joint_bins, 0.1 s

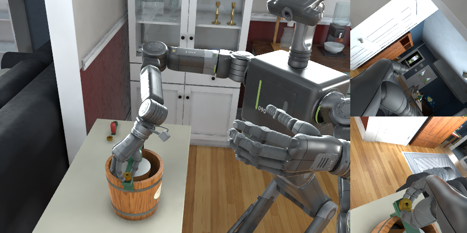R joints 96 42 -107 105 52 -62 77, 528 -163 241, 0 0 -100, 100 -1 0, 21, tips 15 29 124, 24 66 126, 6 65 125, -10 42 56, -22 41 51. L joints 52 37 13 101 84 -64 72, 504 302 680, 25 -96 16, -96 -27 -11, 96, tips 15 12 123, 21 -106 124, 4 -106 125, -13 -107 122, -28 -104 102. Torso joints 335. Base. Camera 897 631 964, -49 -71 -50, -83 55 4

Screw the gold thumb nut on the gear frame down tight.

124 116 133 120 132 100 163 17 128 128 128 128 128 128 128 128 128 128 128 128 128 128 128 128 128 128 128 128 128 128 255 128 128 128 128 128 128 128 128 128 128 128 128 128 128 128 129 128 128 128
